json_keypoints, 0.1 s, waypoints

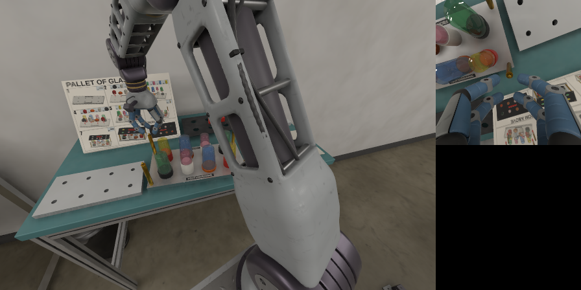R 869 108 132, 0 0 -100, 56 83 0, 28, tips 18 -21 146, 18 23 146, -18 16 146, -18 -16 146. Base. Camera 300 147 467, 66 -39 -64, -51 -86 0
{"arm": {"points": [868.6, 108.4, 252.4, 855.4, 88.6, 132.3, 882.1, 128.3, 132.4], "thumb": [17.9, -20.8, 145.8], "index": [18.4, 23.1, 145.8], "middle": [-18.4, 16.2, 145.9], "ring": [-18.4, -16.5, 145.8]}, "base": [0.0, 0.0, 0.000]}

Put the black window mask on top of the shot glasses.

{"arm": {"points": [872.1, 95.8, 267.5, 857.9, 74.7, 147.5, 886.7, 117.2, 147.6], "thumb": [17.9, -22.2, 146.3], "index": [18.4, 25.5, 145.9], "middle": [-18.4, 20.9, 146.2], "ring": [-18.4, -21.2, 146.1]}, "base": [-0.7, -0.3, 0.000]}
